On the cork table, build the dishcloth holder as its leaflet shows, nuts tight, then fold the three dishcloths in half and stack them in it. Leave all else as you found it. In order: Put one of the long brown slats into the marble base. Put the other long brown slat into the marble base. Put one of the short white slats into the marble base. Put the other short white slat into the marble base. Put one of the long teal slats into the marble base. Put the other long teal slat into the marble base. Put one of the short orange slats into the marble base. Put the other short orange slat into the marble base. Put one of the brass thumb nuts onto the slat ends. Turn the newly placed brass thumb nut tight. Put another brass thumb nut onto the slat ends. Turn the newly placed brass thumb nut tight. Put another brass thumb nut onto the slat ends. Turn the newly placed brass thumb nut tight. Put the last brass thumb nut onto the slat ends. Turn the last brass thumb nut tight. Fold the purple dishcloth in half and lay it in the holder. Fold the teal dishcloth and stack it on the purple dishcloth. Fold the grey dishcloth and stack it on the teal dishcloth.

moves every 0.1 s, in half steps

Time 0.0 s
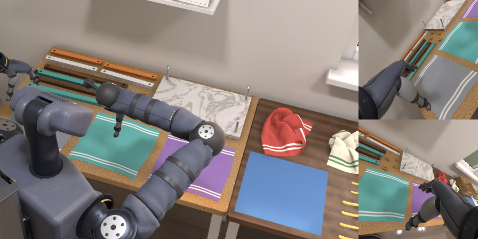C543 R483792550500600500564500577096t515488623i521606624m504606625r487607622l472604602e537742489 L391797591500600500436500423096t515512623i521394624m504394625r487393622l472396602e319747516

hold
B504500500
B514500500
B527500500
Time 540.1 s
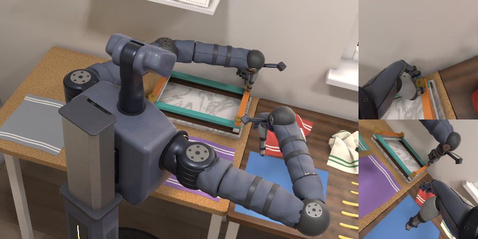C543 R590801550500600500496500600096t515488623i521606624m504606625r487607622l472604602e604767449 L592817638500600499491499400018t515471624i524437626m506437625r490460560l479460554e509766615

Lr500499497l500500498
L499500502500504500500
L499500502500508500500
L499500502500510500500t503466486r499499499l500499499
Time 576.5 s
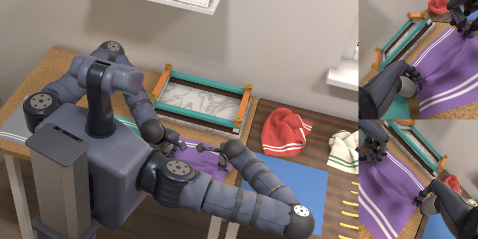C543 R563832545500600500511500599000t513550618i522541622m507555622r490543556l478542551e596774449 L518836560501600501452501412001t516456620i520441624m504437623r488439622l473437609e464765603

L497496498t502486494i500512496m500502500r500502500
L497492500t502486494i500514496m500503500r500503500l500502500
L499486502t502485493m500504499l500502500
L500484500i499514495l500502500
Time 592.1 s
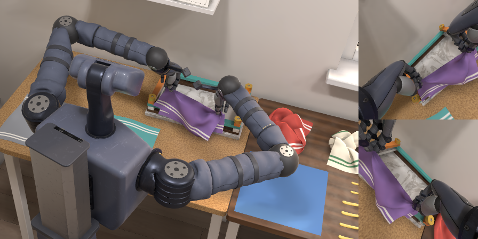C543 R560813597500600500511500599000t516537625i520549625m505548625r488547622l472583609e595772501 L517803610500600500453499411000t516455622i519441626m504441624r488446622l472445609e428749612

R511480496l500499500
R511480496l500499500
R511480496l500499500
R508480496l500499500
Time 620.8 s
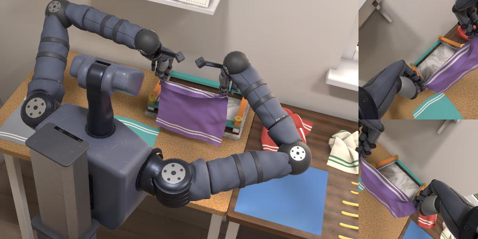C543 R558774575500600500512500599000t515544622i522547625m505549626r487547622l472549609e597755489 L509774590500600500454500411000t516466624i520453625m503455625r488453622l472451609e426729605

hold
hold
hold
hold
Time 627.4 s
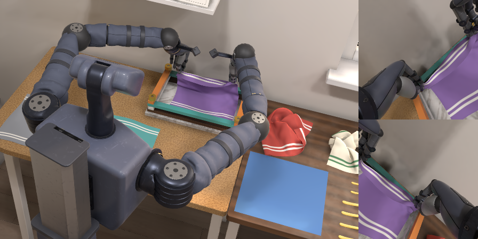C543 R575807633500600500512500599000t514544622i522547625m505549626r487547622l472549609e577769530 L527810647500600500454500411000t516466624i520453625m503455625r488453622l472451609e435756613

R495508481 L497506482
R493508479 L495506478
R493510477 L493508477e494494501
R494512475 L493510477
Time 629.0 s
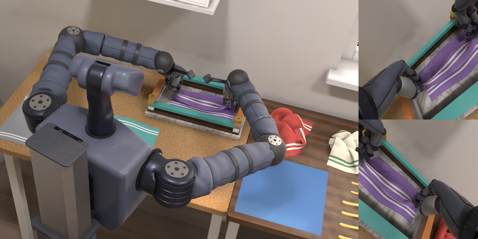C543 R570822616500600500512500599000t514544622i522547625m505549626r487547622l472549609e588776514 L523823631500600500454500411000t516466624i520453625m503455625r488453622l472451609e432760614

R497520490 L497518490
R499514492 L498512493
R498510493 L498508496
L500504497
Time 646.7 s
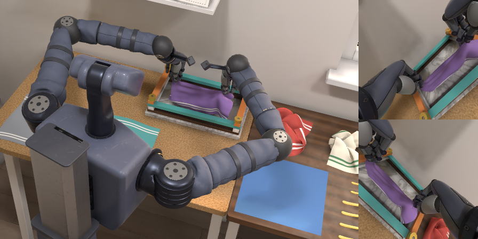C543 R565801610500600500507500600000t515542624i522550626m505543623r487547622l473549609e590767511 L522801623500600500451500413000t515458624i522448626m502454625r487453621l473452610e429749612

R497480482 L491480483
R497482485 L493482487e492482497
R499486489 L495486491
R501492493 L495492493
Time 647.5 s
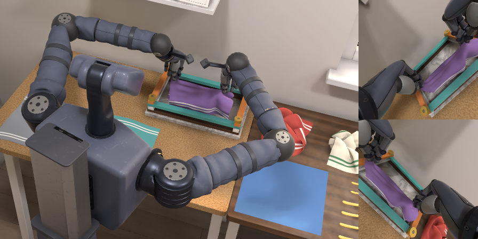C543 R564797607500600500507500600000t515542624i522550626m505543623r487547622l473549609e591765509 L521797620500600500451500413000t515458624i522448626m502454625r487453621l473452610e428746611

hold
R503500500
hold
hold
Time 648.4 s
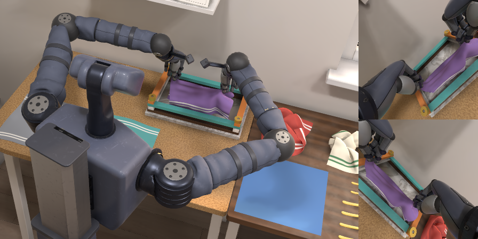C543 R564797607500600500507500600000t515542624i522550626m505543623r487547622l473549609e591765509 L521797620500600500451500413000t515458624i522448626m502454625r487453621l473452610e428746611

hold
hold
R503506500 L499506502
R503510502 L500510503
R503516505 L502516504
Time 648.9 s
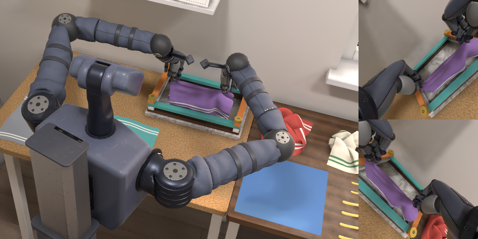C543 R564798607500600500507500600000t515542624i522550626m505543623r487547622l473549609e591765509 L521798620500600500451500413000t515458624i522448626m502454625r487453621l473452610e428747611

R502520507 L503520505
R503524510 L504524508
R503526510 L504526508
R503526512 L504526511
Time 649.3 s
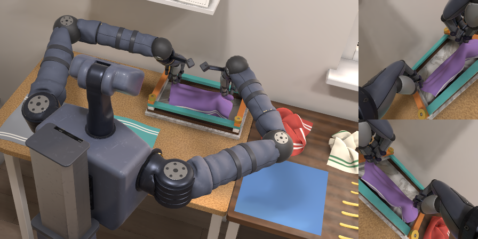C543 R564803609500600500507500600000t515542624i522550626m505543623r487547622l473549609e591768510 L522803621500600500451500413000t515458624i522448626m502454625r487453621l473452610e429749612

R505524517 L506524515
R506522518 L506522518
R506520518 L506522518
R505520517 L506522518
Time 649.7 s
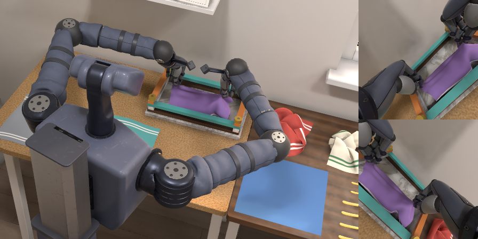C543 R566808613500600500507500600000t515542624i522550626m505543623r487547622l473549609e589770513 L523808625500600500451500413000t515458624i522448626m502454625r487453621l473452610e430752613

R505520517 L506522518
R505522519 L505522517
R505520519 L503520518
R505520517 L505520519
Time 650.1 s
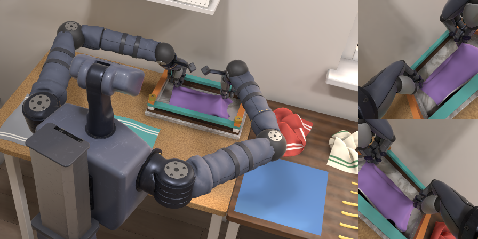C543 R567812617500600500507500600000t515542624i522550626m505543623r487547622l473549609e588772516 L524813629500600500451500413000t515458624i522448626m502454625r487453621l473452610e431755613

R505520517 L506520518e504508501
R506522518 L506520518e507508501
R508520519 L505520519e504510501
R505520519 L505520519e503508500
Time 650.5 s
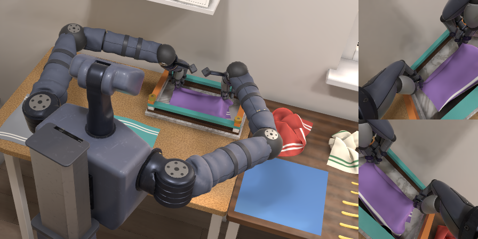C543 R568817621500600500507500600000t515542624i522550626m505543623r487547622l473549609e586774519 L526817633500600500451500413000t515458624i522448626m502454625r487453621l473452610e433757613

R505520519 L505520519
R506520518 L506518518
R508518519 L506518518
R505518519 L505520519
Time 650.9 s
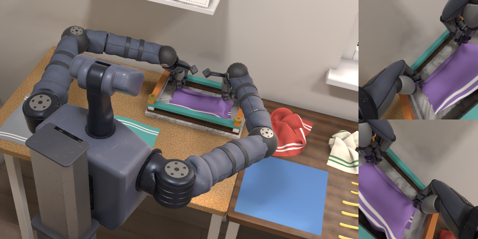C543 R569822625500600500507500600000t515542624i522550626m505543623r487547622l473549609e583776522 L527822637500600500451500413000t515458624i522448626m502454625r487453621l473452610e434760613

R505518519 L504520521
R505518519 L505518519
R505518519 L506518518
R506516518 L506516518
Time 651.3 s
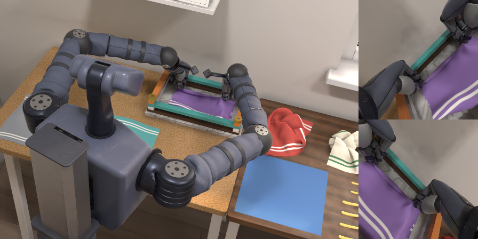C543 R570826629500600500507500600000t515542624i522550626m505543623r487547622l473549609e580778526 L528826642500600500451500413000t515458624i522448626m502454625r487453621l473452610e436763613

R506514515 L505514517
R504510511 L503510512
R502506507 L502508507
R502502504
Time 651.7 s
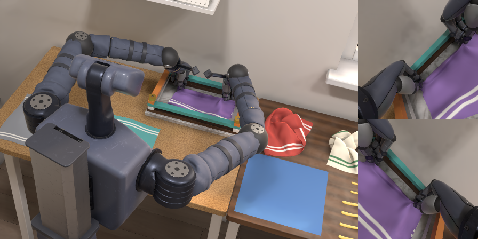C543 R571828632500600500507500600000t515542624i522550626m505543623r487547622l473549609e577779528 L529828645500600500451500413000t515458624i522448626m502454625r487453621l473452610e437765613

hold
L499500502
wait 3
R503500502 L500500503
R503500505 L501500506
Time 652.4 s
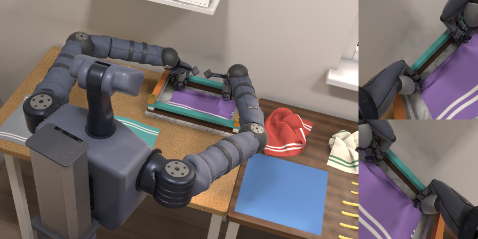C543 R571828632500600500507500600000t515542624i522550626m505543623r487547622l473549609e577779529 L529829645500600500451500413000t515458624i522448626m502454625r487453621l473452610e438765613

R502500507 L502500507
R502500507 L502500507
R501500506t503526488i498484493m500498499
Rt503529486i498482492m500497498
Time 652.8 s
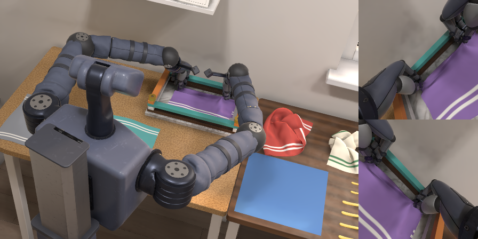C543 R572828633500600500507500600000t515542624i521551626m505542623r488545621l473549609e576779530 L529828646500600500451500413000t515459625i522448626m503454625r487453621l473452610e438765613

Ri498482492
R503502502500500500500
hold
Rt503526488i498483493m500499499r500503500l499501500 Lt504473487i498517492m502505496r500499500l499499500
R502502501t502513494i499495498m500508502r498511502l498507501 L502500504t502487494i499506497m501497499r499492501l498493500
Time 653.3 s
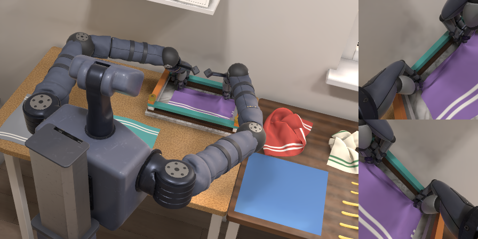C543 R572828633500600501507499600000t515542624i522551626m504542623r488545621l473549609e576779530 L529828646500600500451500413000t514458624i521448626m503454625r487453621l473452610e438765613

R502500501t501493499i499510500m499520503r499515501l498515501 L500498503t501506499i500491500m500485501r500486501l499483500
R502500501t500483500i499517500m499522503r499522502l500517500 L500498503t501516500i501484500m500483501r500484500l499482500
R500500503t500480501i499518500m499520503r500519501 L502498504t499519501i500482500m501480501r499482500l501485500
R501500506i500512499m500518503r499520501l501506499 L503500505i500489499m501481501r500484500
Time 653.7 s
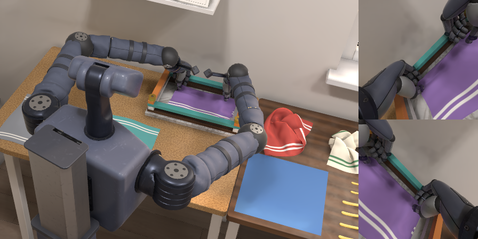C543 R571827632501600501508499600016t515529624i521565626m504554622r488556620l472566610e577779528 L529827644500600501451501413016t515470624i521434626m504444624r488442620l471433610e438765613

R501500508t500495500i500504499m500520502r500519501l501505499 L502500507t500505500i500497499m501481501r500485501l501496499
R501498508i500499500m501523503r500520502 L503496510m501482502r501485501
R501494508t500501500i500499500m500523503r500519502l500503500 L503492510i500501500m501483502r501486501
R502494507t500501500i500499500m500521503r500514502 L503490510i500501500m501484502r500488501l500499500
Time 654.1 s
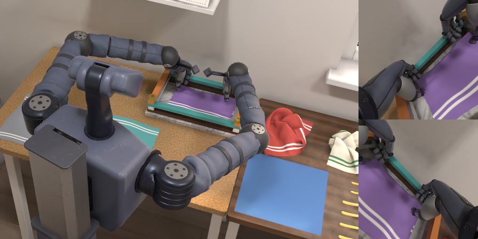C543 R571824631501600501508499600028t515524624i521569626m505564623r488571620l473571609e578778528 L529825643500600501451501413028t515475624i521431625m505433623r488428621l472430609e437764613

R501490506m500519503 L501488508m500486502r500495501
R499488502m499513503r499506502 L499482504m500487503r499498501e496480499
R498484499m499510503r499505502 L500486497m499496502r499500501e496484499
Rm499505502r499502501 L500490497m499501502r499505500
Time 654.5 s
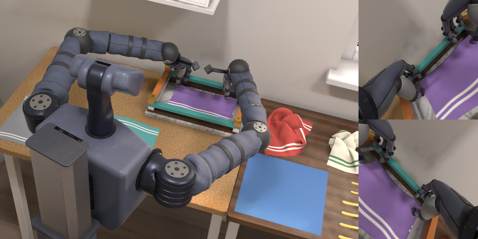C543 R571822631500600500507500600034t515525624i521568625m504578626r488579622l472571609e579776527 L529822644500600500451500413034t515475624i521431625m505420626r488424622l472429609e436761613

Rm499502502r500494500 Lm499509500r500507500
Rm500496501r500491499 Lm499510499
Rm500494500r500491499
Rm500492499
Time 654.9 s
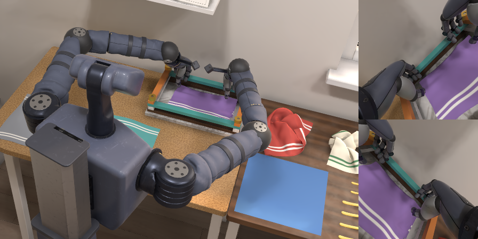C543 R571821631500600500507500600033t515525624i521568625m504578627r487571622l472571609e579776527 L529821643500600500451500413029t515475624i521431625m504430625r488430622l472429609e436761613

R498500499m500492498 L500500497r500501500
R498498493m500493498r500499500 L498498493m500501500
R497498485m500496499 L494498488
R495496478 L492496481
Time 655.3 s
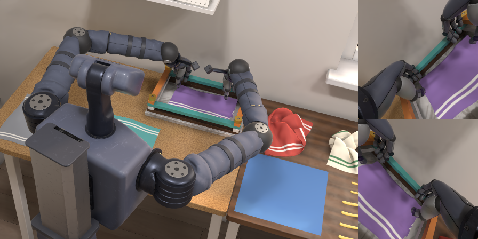C543 R571821629500600500507500600029t515525624i521568625m504569625r487569621l472571609e580776526 L528821642500600500451500413029t515475624i521431625m504431625r488431622l472429609e436760613

R494496472 L489496476
R492498468 L488496470
R492500465 L486498469
R492502465 L485500468
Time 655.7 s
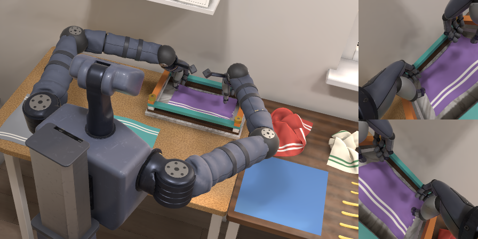C543 R569820623500600500507500600029t515525624i521568625m504569625r487569621l472571609e585776520 L525820636500600500451500413029t515475624i521431625m504432625r488431622l472429609e433760613

R492502465 L486504466
R490506464 L488508467e492496501
R492508465 L488510470e492496501
R494510469 L488508473e492500501
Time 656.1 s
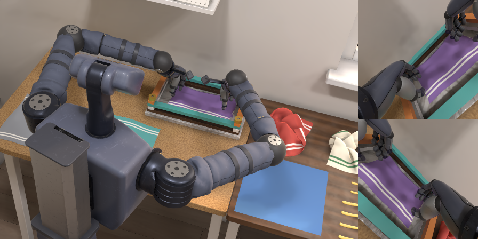C543 R567822615500600501507499600029t515525624i521568625m504569625r487569621l472571609e589776513 L523822629500600500451500413029t515475624i521431625m504432625r488431622l472429609e430759614

R494510475 L490508477e494502501
R495506483 L492506484e497502500
R499504489 L496504489e497500500
R499502494 Le500500500
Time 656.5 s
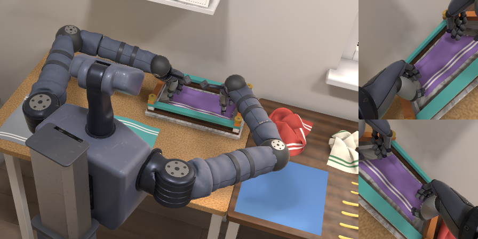C543 R567823611500600500507500600029t515525624i521568625m504569625r487569621l472571609e590777510 L521823625500600500451500413029t515475624i521431625m504432625r488431622l472429609e429759614

R498500499
hold
hold
R500502500t500499500i500501500m500501500r500501500l500501500 L500502500t500499500r500501500l500501500
R500504497 L498504499501500498500t500492498i500504499m500502499
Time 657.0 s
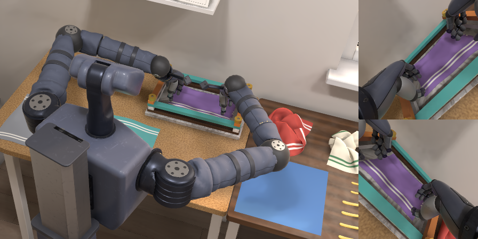C543 R566823611500600500507500600029t515525624i521569625m504569625r487569621l473571609e590777510 L521823625500600500451500413029t515475624i521431625m504432625r488431622l472429609e430759614

R500508497503500500500 L498508496t500497500i500501500m500501500
R500510497 L498510496503500500500t501491498i500505499m500503499
R501512496503500500500 L499512494504502501500t500504501i500498501m500499501
R501512496504500498500 L499514494504502498500t500504501i500499501m500500501
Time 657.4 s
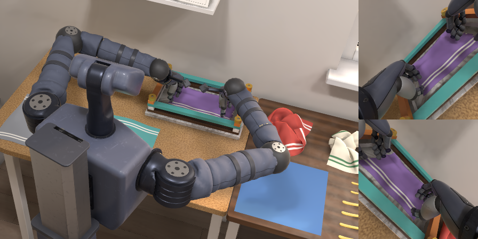C543 R566825610500600502507498600031t515524624i521569625m504570625r487570622l473572609e591778509 L521825624500600502450502413019t516468623i521435625m504434625r488432622l472430609e430760614

R499514494 L498514496i500498501m500499501
R500514497 L498514499
R500512500 L500512500
R500510500 L500512500
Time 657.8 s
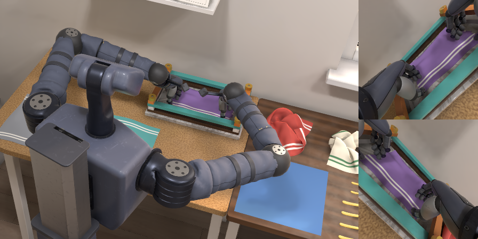C543 R567828610501600503507497600031t515524624i521569625m504570625r487570622l473572609e591780508 L521828624501600503450503413026t515474624i521433626m504433626r488432622l472430609e429762614

R500508500 L500508500
R500506500 L500506500
hold
hold
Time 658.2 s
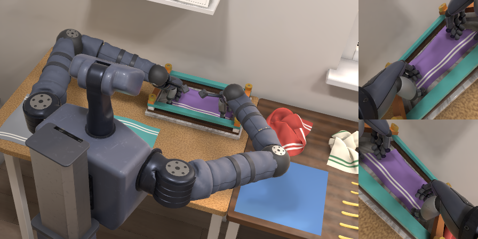C543 R567830610501600503507497600031t515524624i521569625m504570625r487570622l473572609e591780508 L521830624501600503450503413026t515474624i521433626m504433626r488432622l472430609e430763614

hold
R500502500 L498500499
R500504500 L500502500
R500506500 L500506500
R500506500 L500508500
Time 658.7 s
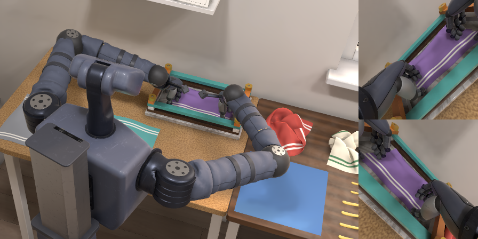C543 R567831610501600503507497600031t515524624i521569625m504570625r487570622l473572609e591781508 L521831624501600503450503413026t515474624i521433626m504433626r488432622l472430609e430764614

L500508500
R498504499 L498508499
hold
R500506500t500499500 L500508500
hold
Li500500499
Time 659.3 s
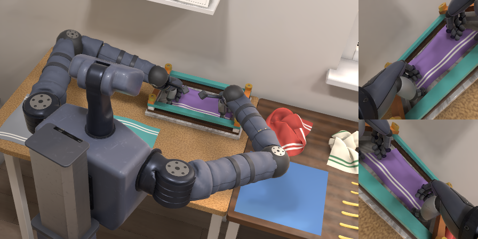C543 R566831609501600503507497600030t514524624i521569625m504570625r487570622l473572609e591781508 L521831624502600503450504413026t515474624i521433625m504433625r488432622l472430609e430764614

hold
Rt501499501
hold
R500506503t501504500i500495500m500495500r500495500l500495500 Lt500495500i500503501m500505500r500505500l500505500
R501508506t500505500 L500508503
R501508506i500495500m500495500r500495500l500495500 L503508505i500504500m500505500r500505500l501505500
R501506506t500505500i500495500m500495500r500495500l500495500 L503508505t500496500i500506500m500505500r500505500l501505500
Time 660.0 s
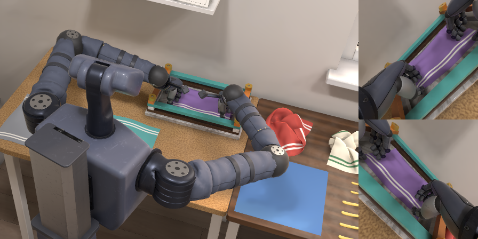C543 R566831610501600503507497600022t514528624i521565625m504565625r487565622l473567609e591781508 L521831624502600503450504413018t515470624i521436625m504437625r488437622l472434609e430764614

R502508507t501504500i500495500m500495500r500495500l500495500 L503508505t500496500i500505500m500505500r500505500l500505500
R502508507t501504500i500495500m500495500r500495500l500495500 L503508505t500496500i500505500m500505500r500505500l500504500
R502508507t500504500i500495500m500495500r500495500l500495500 L502510504t500495500i500506500m500505500r500505500l500505500
R502508507t500504500i500495500m500495500r500495500l500495500 L502510504t500495500i500506500m500505500r500505500l500505500
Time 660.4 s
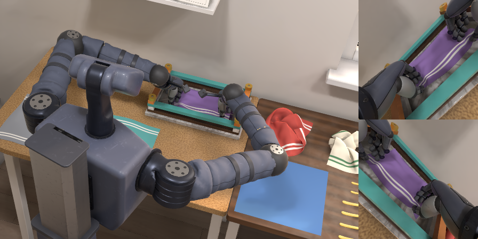C543 R566831611501600503507497600013t515532624i521559625m504559625r487560622l473561609e590781509 L522831625502600503450504413010t515467625i521442626m504443625r488443622l472440609e430764614

R502506507t500504500i500495500m500495500r500495500l500494500 L503510505t500494500i500506500m500505500r500505500l500505500
R502508507t500505500i500494500m500495500r500495500l500494500 L503510505t500493500i500507500m500506500r500505500l500505500
R501508506t500505500i500494500m500495500r500495500l500494500 L502510504t501492499i500506499m500506499r500505500l500505500
R501508506t500506500i500494500m500495500r500495500l500494500 Lt500491499i500506498m500506499r500505500l500505500
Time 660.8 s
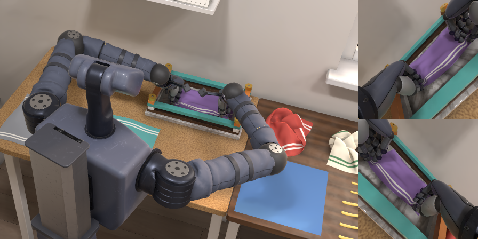C543 R566831613501600504507496600003t515536625i521553626m504553625r487553622l473554610e590781510 L522831626502600503450504413000t515463625i521449626m504448626r488449622l472446609e431764614

Rt500506500i500493499m500495500r500495500l500495500 Lt500491499m500505500r500504500l500505500
R503510502t501503499m500494499r500495500 Lt501491497m501502499
Rt502515495i499491497m501496498 Lt502480492i499507497m501505497
Rt503526490i498486494m501494496 L499510502t503470486i498514494m501508495
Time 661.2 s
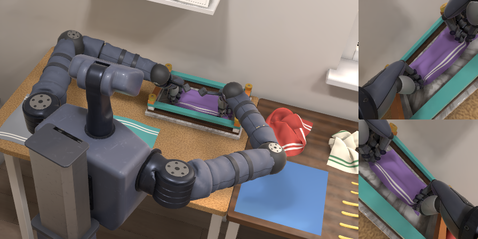C543 R566831613501600504507496600000t514535625i521550626m504549626r487548622l473550610e589781511 L522831626502600503450504413000t515459625i521451625m504451625r488453622l472451609e431764614

Rt504534485i498482492m501492495 Lt503470486i498515494m501508496
R503508500 L500506500
hold
L502508501
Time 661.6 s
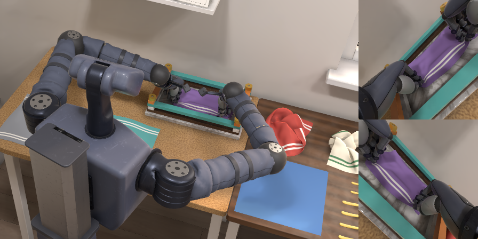C543 R567831613501600504507496600000t514537625i521550626m503550625r487547622l473549610e589781511 L522831626502600503450504413000t514454623i522450625m505452625r488453622l472451609e431765614

R500508500
L500508500
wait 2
R501506498 L500506500
R501504498 L500504500
R502500501 L500500500
R502496501 L500496500
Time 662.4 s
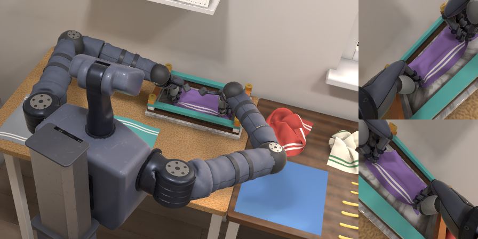C543 R567830613501600503507497600000t514538625i521550626m503550625r487547622l473549610e589781511 L522831626501600503450503413000t514454623i522450625m505452625r488453622l472451609e431764614

R500492500 L500492500
R500486500 L502488501
R502482501 L502484501
R502480504 L500480503
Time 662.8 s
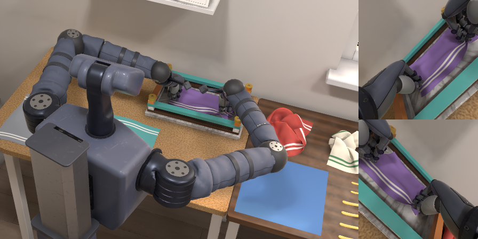C543 R567827614501600503507497600000t514538625i521550626m503550625r487547622l473549610e589780511 L523828627501600503450503413000t514454623i522450625m505452625r488453622l472451609e431763614

R502480504 L500478503
R500478503 L500478503
R500480503 L502480504t502499500i499502499m499499500r500496500l501496500
R501482506 L502482504
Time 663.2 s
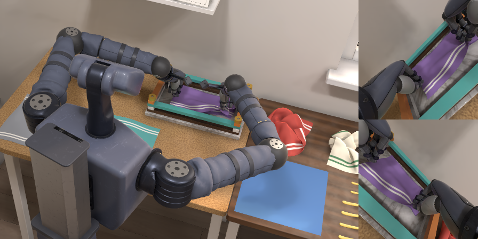C543 R567823614501600503507497600000t514538625i521550626m503550625r487547622l473549610e589777512 L523823627501600503450503413000t514455624i521450626m504452625r488451622l472450609e430761614

R502486504 L500486503t501499500i499502499r500497500
R500490503 L500490503t501499499i500501499m499498500
R500494500 L500494503t501501499i501499500
Lm500498501
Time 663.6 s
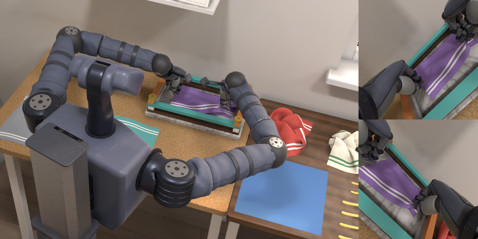C543 R567821615501600503507497600000t514538625i521550626m503550625r487547622l473549610e589776512 L523821628501600503450503413000t513458624i522451625m503450625r488449622l473447609e430760614

Lt501499499
Lt501496499i500499500
Lm500501499
Lm500501499
Lt502497499i501498500
hold
hold
Lm500502500
hold
Lt501497499
Li500497500
Lt501497499
hold
hold
hold
hold
hold
hold
Lt501497499
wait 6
Li501497501
hold
hold
hold
Li500498500
hold
Lt501497499
hold
hold
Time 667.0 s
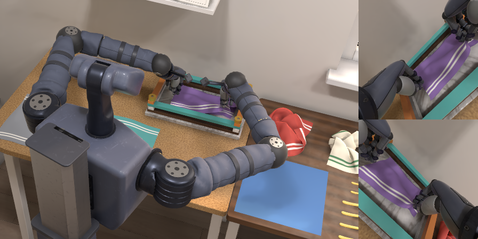C543 R567821615501600503507497600000t514538625i521550626m503550625r487547622l473549610e589776512 L523821628501600503450503413000t513459624i522452625m503450626r488449622l473447609e430760614

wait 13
L500502497t501499500i501495501m500498500r500498500l499498500
L500504497t501510501i501485503m500491501r500491500l499492501
L499506494t501521500i501477502m499481500r499479501l499482501
L501508493t501523500i501474501m500479500r500482500l500481500
